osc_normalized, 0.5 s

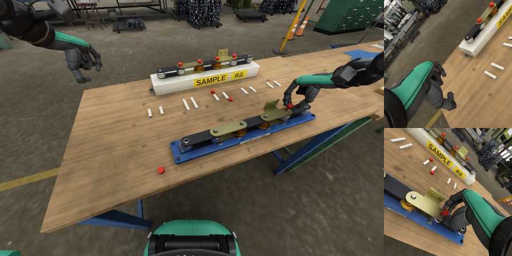R 522 -358 91, 1 0 -100, 94 35 1, 12, tips 15 32 124, 24 60 125, 6 59 125, -10 42 56, -22 41 51. L 545 309 182, 0 0 -100, -100 1 0, 30, tips 16 -16 107, 16 -77 107, 6 -44 74, -10 -40 66, -22 -39 60. Base. Head 0 40. Camera 161 0 391, 64 0 -77, 0 -100 0

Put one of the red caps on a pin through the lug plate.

[0.003, -0.004, -0.077, 0.000, 0.000, 0.000, 1.00, 0.000, 0.000, 0.000, 0.000, 0.000, 0.000, 0.000, 0.000, 0.000, 0.000, 0.000, 0.000, 0.000, 0.000, 0.000, 0.000, 0.000, 0.000, 0.000, 0.000, 0.000, 0.37, 0.000, 0.000, 0.000, 0.000, 0.000, 0.000, 0.000, 0.000, 0.000, 0.000, 0.000, 0.000, 0.000, 0.000, 0.000, 0.000, 0.000, 0.000, 0.000, 0.000]
